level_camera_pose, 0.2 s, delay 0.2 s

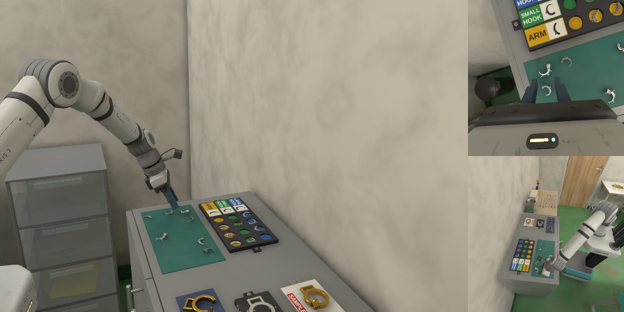R -184 557 1102, 41 91 8, 17 2 -99, 34. Base. Camera 599, 1 34 94, 100 -2 0
R454639525541591508517502401034 B500500500

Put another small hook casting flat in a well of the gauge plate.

R451642526540591508517502402034
